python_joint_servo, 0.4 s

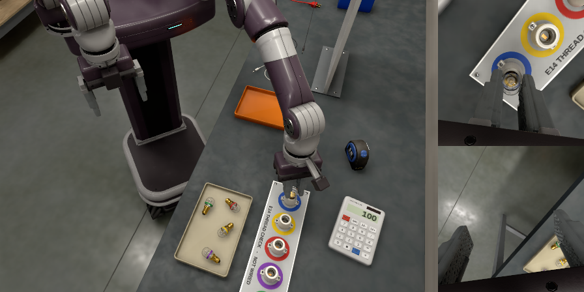R joints -8 -1 34 102 0 45 8, 388 -145 246, 0 0 -100, 0 100 0, 94. L joints -3 78 4 38 0 51 167, 670 163 65, 17 0 -99, -28 -96 -4, 21. Torso joints 742. Camera 930 -154 779, -52 24 -82, 42 91 0
right.servo_j([-0.135, -0.014, 0.588, 1.788, 0.000, 0.779, 0.135])
right.gripper.move(0.094)
left.servo_j([-0.045, 1.360, 0.061, 0.657, -0.005, 0.892, 2.907])
left.gripper.move(0.021)
torso.move(0.742)

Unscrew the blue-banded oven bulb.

left.servo_j([-0.046, 1.361, 0.062, 0.657, -0.004, 0.895, 2.919])
left.gripper.move(0.031)
